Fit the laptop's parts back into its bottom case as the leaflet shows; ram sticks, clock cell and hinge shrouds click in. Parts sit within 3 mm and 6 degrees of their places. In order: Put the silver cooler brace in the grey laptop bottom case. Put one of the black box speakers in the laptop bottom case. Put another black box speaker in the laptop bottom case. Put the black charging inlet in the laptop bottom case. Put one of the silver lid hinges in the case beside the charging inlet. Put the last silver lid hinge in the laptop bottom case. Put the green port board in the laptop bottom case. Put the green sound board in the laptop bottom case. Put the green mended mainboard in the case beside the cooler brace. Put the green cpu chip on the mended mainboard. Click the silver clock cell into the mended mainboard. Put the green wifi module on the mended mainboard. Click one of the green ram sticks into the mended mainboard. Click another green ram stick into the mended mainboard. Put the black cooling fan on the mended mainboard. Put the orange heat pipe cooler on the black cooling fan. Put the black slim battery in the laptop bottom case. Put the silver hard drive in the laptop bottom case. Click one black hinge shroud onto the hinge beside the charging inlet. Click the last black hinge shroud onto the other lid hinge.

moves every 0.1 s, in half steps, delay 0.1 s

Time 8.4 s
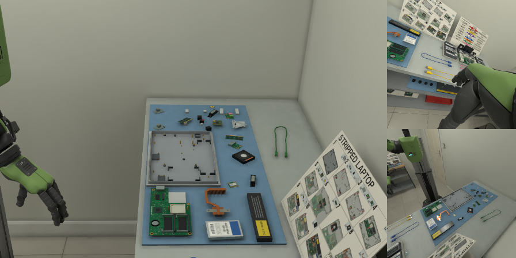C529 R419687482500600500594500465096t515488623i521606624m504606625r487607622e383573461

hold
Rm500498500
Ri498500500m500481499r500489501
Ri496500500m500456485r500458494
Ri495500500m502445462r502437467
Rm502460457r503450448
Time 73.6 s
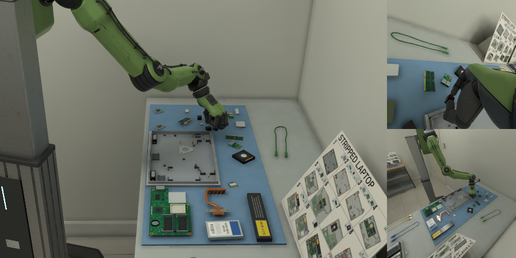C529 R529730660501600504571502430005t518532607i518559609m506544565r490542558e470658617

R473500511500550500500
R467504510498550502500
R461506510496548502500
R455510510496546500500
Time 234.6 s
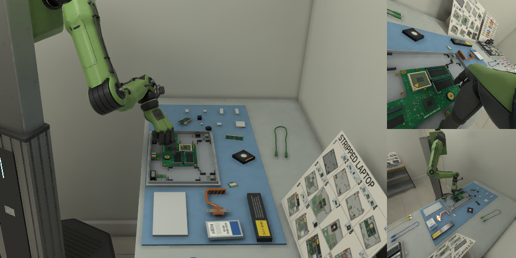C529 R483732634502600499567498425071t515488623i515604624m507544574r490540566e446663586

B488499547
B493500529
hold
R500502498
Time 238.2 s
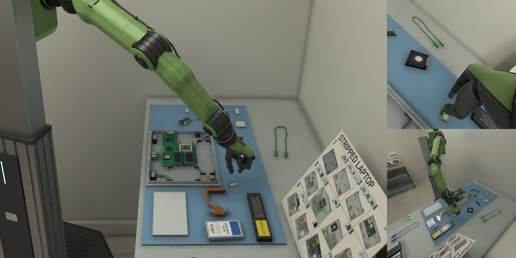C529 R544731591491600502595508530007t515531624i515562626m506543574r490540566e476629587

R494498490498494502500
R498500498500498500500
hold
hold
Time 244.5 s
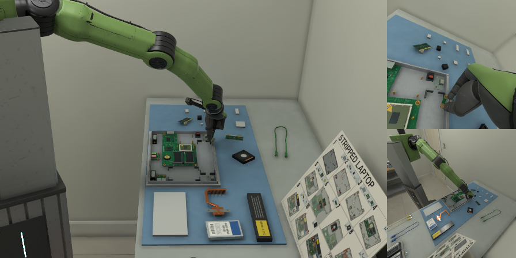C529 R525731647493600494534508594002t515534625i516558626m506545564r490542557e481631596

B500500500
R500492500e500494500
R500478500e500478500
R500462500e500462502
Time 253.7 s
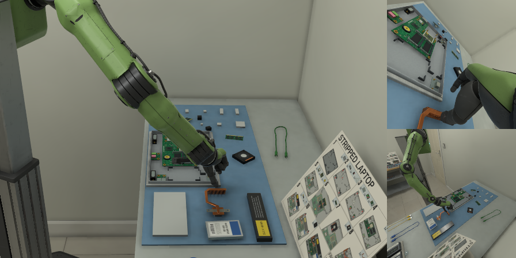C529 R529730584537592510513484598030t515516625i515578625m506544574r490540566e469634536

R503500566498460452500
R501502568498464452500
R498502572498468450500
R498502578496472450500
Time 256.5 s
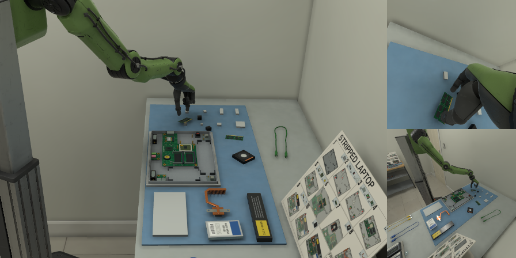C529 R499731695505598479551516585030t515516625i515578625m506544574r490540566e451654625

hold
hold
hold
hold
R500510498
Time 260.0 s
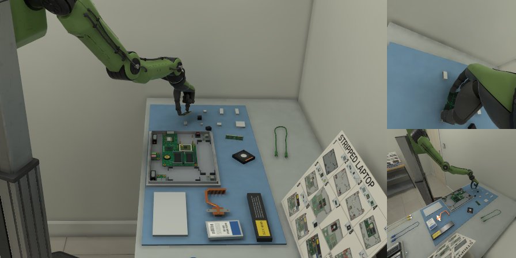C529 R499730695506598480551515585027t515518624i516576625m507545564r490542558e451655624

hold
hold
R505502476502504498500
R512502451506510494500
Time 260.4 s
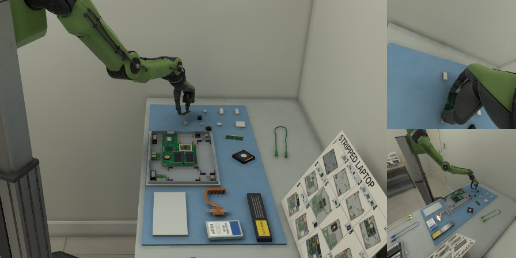C529 R499730695506598480551514585027t515518624i516576625m507545564r490542558e451655624

R518502423510512490500
R519496405515514487500
R515494393515512487500
R511492388515510487500
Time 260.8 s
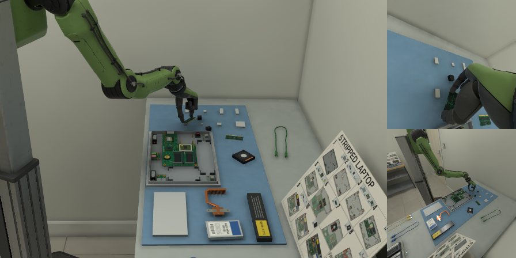C529 R504730676512599489560502580027t515518624i516576625m507545564r490542558e449665598

R509492388513506487500
R507492390513504489500
R507492390510500490500
R509494388508498492500
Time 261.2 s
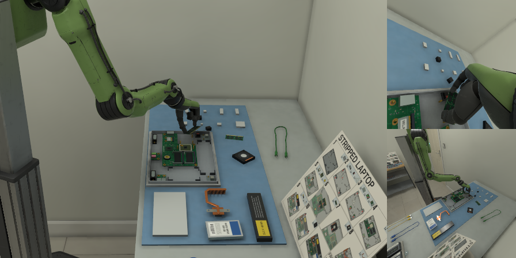C529 R506728653520598497562489578027t515518624i516576625m507545564r490542558e451664570

R509494388506496494500
R507496390506494496500
R507498388504492500500
R509500388500492504500
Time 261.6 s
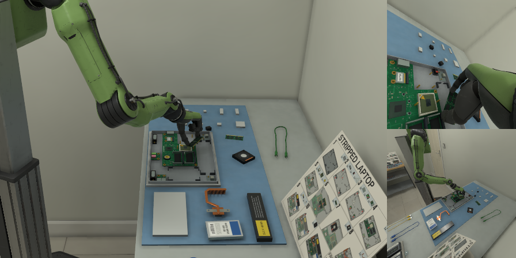C529 R508727632523597502559484579027t515518624i516576625m507545564r490542558e455656552

R509502390500490506500
R509504390498490510500
R511506390497492514500
R511508390497494516500
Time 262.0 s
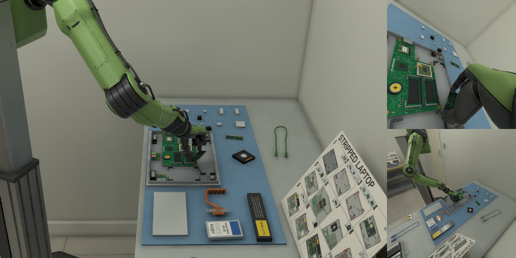C529 R511728606516599503554489584027t515518624i516576625m507545564r490542558e466635534

R513508393497498518500
R513508391497502520500
R513510391499508520500
R513510391501512520500
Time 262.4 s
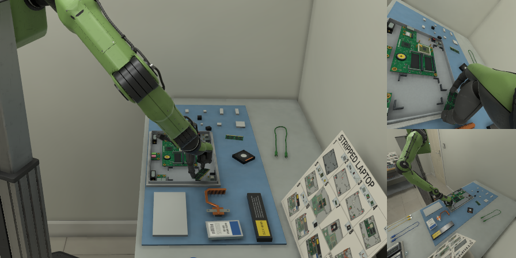C529 R513730583502600502555498583027t515518624i516576625m507545564r490542558e471624530

R513506393503516520500
R511504396503518518500
R506502414501518514500
R503502438502514510500
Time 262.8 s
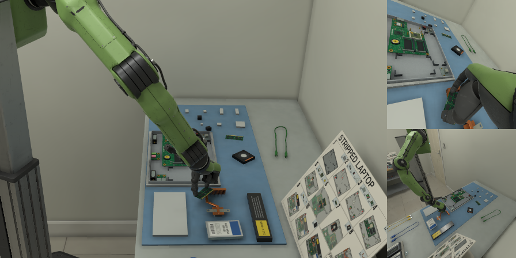C529 R516731562489599504565504576027t515518624i516576625m507545564r490542558e470621528

R502500466
hold
hold
hold
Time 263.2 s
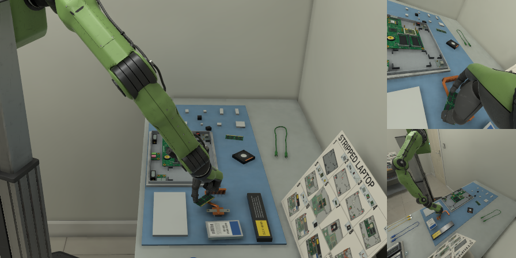C529 R516731558487599505567505574027t515518624i516576625m507545564r490542558e470621527

hold
B500500501
B498500506
B494500517
B489500528
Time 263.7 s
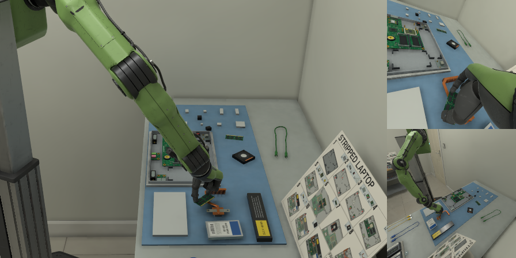C529 R516731559487599505567505574027t515518624i516576625m507545564r490542558e470621528

B484499537
R498500500 B479499546
B475499554
R500500502 B473499560
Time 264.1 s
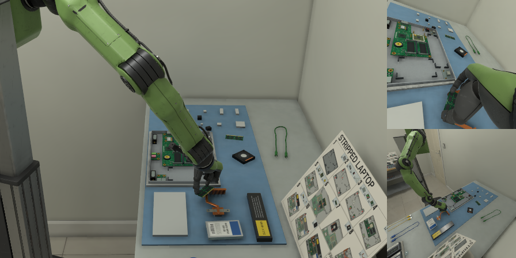C529 R516731573487599503555505583027t515518624i516576625m507545564r490542558e475621536

B471499566
B469499571
B468498575
B468498578
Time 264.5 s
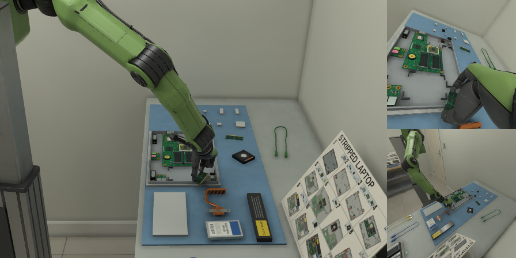C529 R512731591487599500537505593027t515518624i516576625m507545564r490542558e480621548

B469498575
R500500500 B470499571
B472499567
B475499561
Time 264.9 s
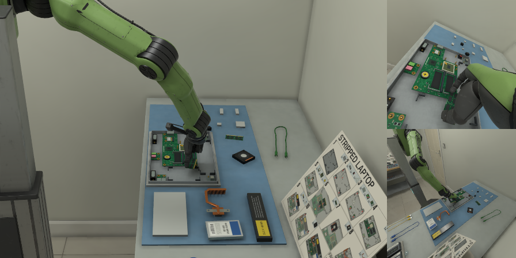C529 R503731610487599497515505599027t515518624i516576625m507545564r490542558e482621560

B478499553
R500500500 B482500543
B487500533
B492500523
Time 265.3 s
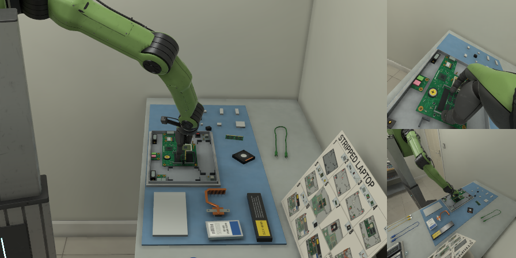C529 R495731620487599495500505600027t515518624i516576625m507545564r490542558e482621567

R500500500 B497500513
R500500500
hold
R500500500
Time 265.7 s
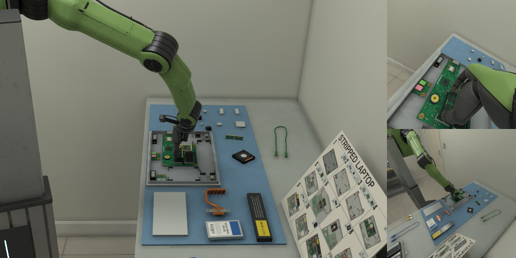C529 R494731622487599495497505600027t515518624i516576625m507545564r490542558e482621568

hold
hold
R500500500
hold
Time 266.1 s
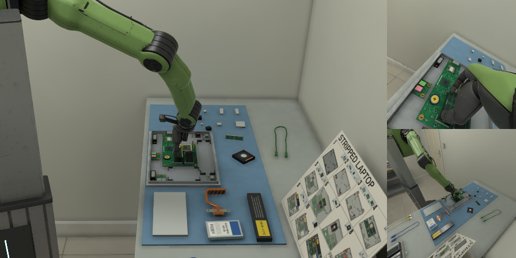C529 R494731622487599495497505600027t515518624i516576625m507545564r490542558e482621568

hold
hold
R498506500504500502500
R496514498508502502500
R496518498506502500500
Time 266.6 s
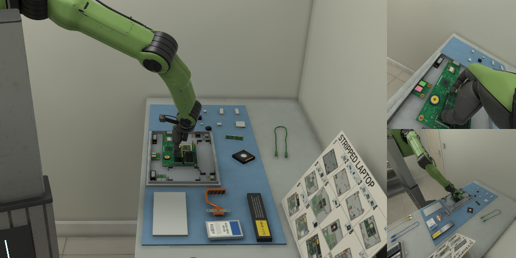C529 R493731622487599496497504600027t515518624i516576625m507545564r490542558e481622568

R496518498504502496500
R498516500502500494500
R498514500502500494500
R500510500502500494500
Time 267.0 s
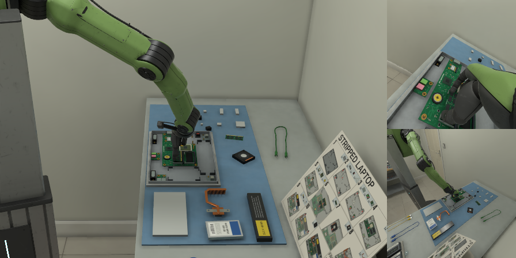C529 R493735622489599500498500600027t515518624i516576625m507545564r490542558e478628566

R498508500
R498506500
hold
R500506500
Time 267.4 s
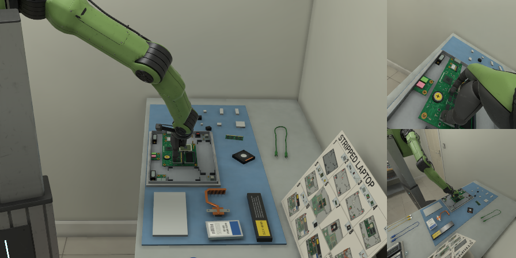C529 R493736622491600500498499600027t515518624i516576625m507545564r490542558e478629565

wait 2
R500508500500500498500
R500510500
R498514498502500498500
R500516498502500498500
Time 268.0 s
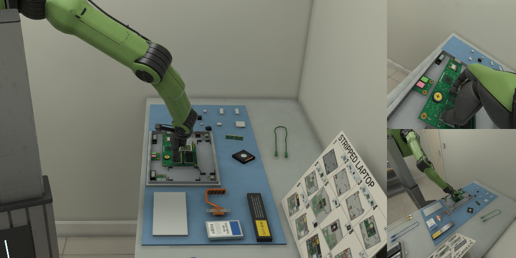C529 R493736622492600500498500600027t515518624i516576625m507545564r490542558e478628566

hold
hold
R500518498
R500520498502502498500
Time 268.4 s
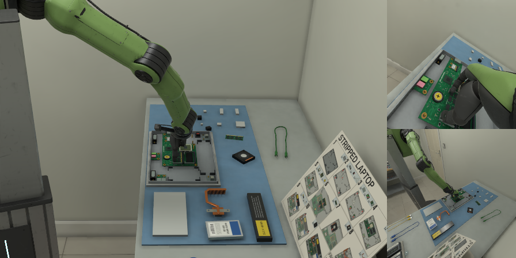C529 R493736622493600500498500600028t515518623i516576625m507545564r490542558e478629566

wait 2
R500522498
hold
R500524498
hold
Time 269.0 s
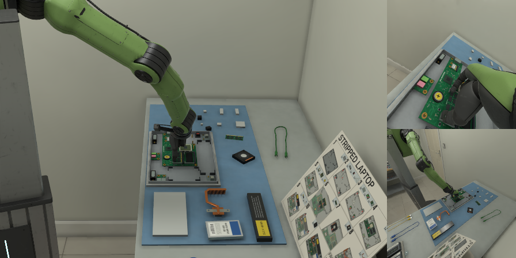C529 R493736622494600500498500600028t515518623i515576625m507545564r490542558e478629565

hold
R504504504500500500500
hold
hold
hold
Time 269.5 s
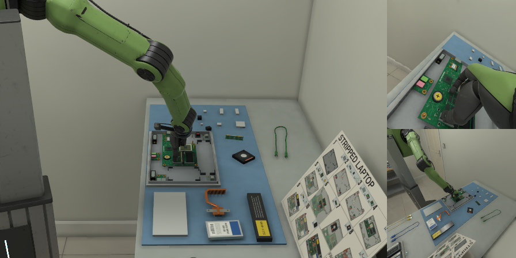C529 R493736623494600499498501600028t515517624i516575625m507545564r490542558e478628566

hold
hold
hold
R502502500500500500500
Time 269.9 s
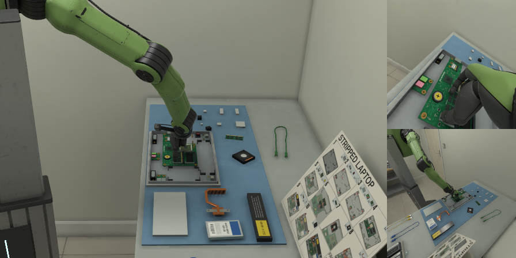C529 R493736623494600500498500600028t515517624i516575625m507545564r490542558e478628566

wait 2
R500502500
hold
Rt500507500m500500501
Rt500504500i499498500m500499504r500499503
R500502498500500502500t500499500i499502500m500498508r500499505
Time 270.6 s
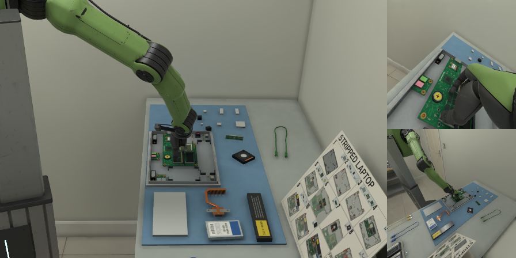C529 R493736623494600500498500600028t515517624i516575625m507544566r490542558e478628566

R498502494502500506500t500498500i499503500m500499508r500499506
R500494494502500510500i499504500m500500506r500499506
R502476496499498516500
R504470498499498514500
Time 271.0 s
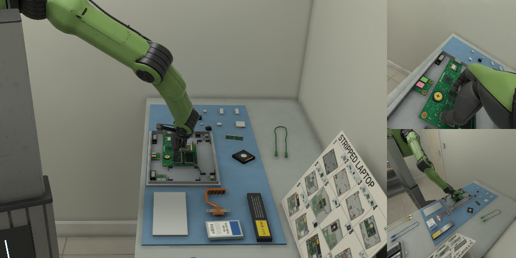C529 R493735622489599500498499600030t515516624i515578625m507543574r490540565e478628566

R504482500
Ri500499500
R500498500500500500500
hold
R498500500 B502500497
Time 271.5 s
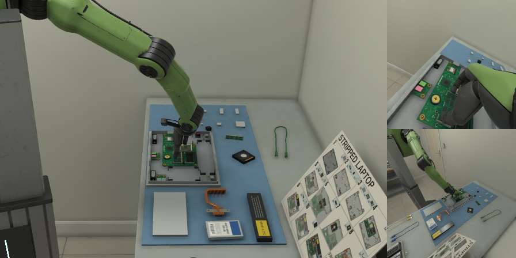C529 R494732622484599500497500600031t515515624i515578625m507543574r490540566e480625567

B509500490
B519500478
R500500502 B529499466
B538498455
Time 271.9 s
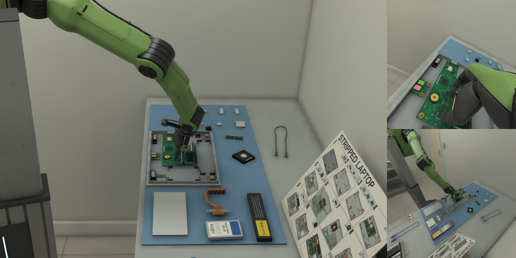C529 R496732621484599501503500600031t515515624i515578625m507543574r490540566e479625567

R500500502 B547498446
R500500500 B554497438
R500502500 B560496430
B564496425
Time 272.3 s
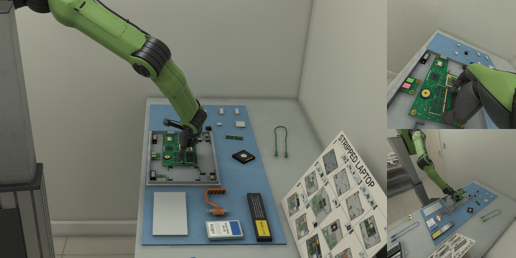C529 R501732619484599503518500598031t515515624i515578625m507543574r490540566e476625568

B567495423
R500500500 B568495420
B568495421
B566495423
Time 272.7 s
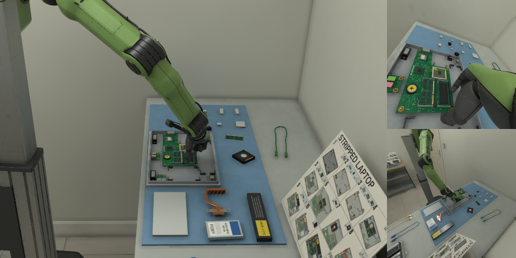C529 R508732614485599507540500592031t515515624i515578625m507543574r490540566e472625570

B562496427
B557496434
R500500500 B552497441
B544497449
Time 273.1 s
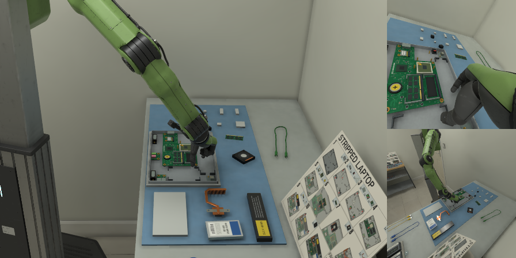C529 R515732608487599510560500580031t515515624i515578625m507543574r490540566e469625574

B535498459
B526499471
R498498498 B516499483
hold
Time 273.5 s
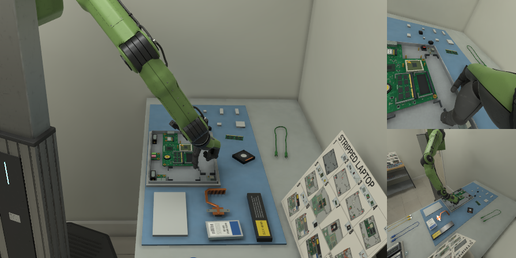C529 R517732606488599511567500574031t515515624i515578625m507543574r490540566e468625576

R500498500
hold
hold
R500500502
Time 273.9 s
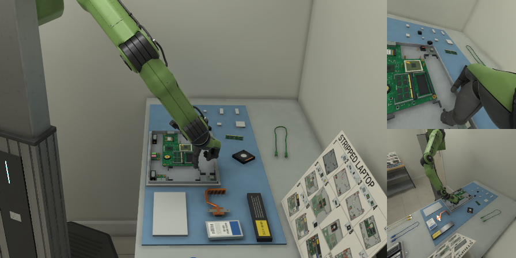C529 R517732605488599511567500574031t515515624i515578625m507543574r490540566e468625576

hold
hold
R502498502t500501500
R511496521494498494500
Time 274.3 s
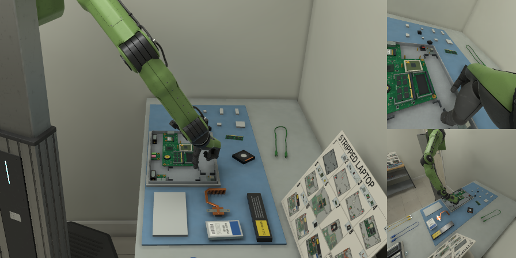C529 R517732605488599511568500574031t515515624i515578625m507543574r490540566e468625575

R524494543489496489500
R535492564483496483500
R542490578479500477500
R546488586479506473500
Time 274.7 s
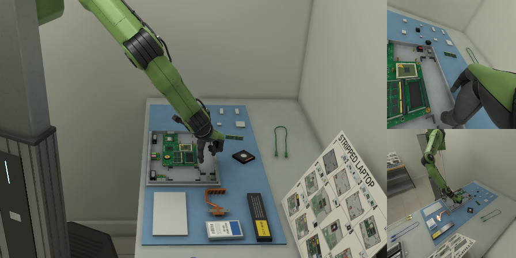C529 R524731617500600500566500575030t515516624i515578625m507543574r490540566e472623578

R544488586483516473500
R544490588489528475500
R546492588493538478500
R550496591499550484500
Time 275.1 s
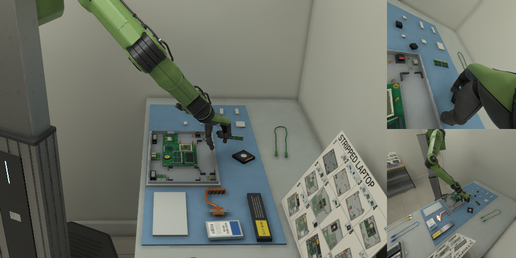C529 R533728633515598490576495564030t515516624i515578625m507543574r490540566e473628582

R552500593504558490500
R552506593510562498500
R550508591516562505500
R544510580518560509500
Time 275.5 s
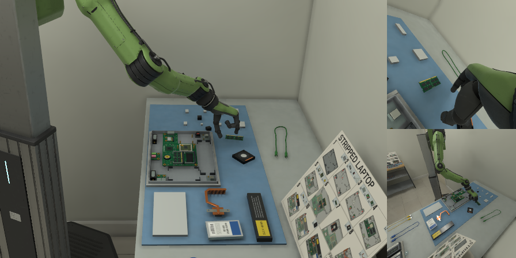C529 R543730654513599489597490522030t515516624i515578625m507543574r490540566e470649605

R539508570517554511500
R526506551516540509500
R516502533512528507500
R509500514506516504500
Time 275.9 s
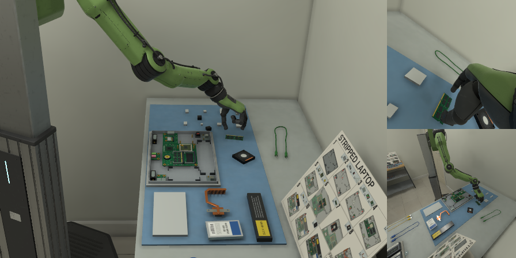C529 R549732667504600497599496490030t515516624i515578625m507543574r490540566e471653625

R504500506
R502500500502502500500
hold
hold
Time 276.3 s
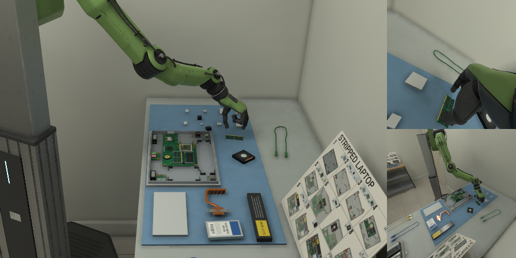C529 R549732668503600499599497486030t515516624i515578625m507543574r490540566e472653628

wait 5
R498500498
hold
hold
hold
